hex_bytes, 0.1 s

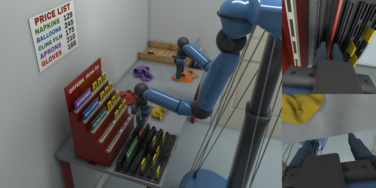R 274 885 1633, 0 100 0, 34 0 94, 94. L 7 964 1189, 0 100 0, 94 0 -34, 18. Base. Camera 1097, 1 54 84, 100 -1 0

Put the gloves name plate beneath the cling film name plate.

80080080080080080000080380B808800800800CF5800800800
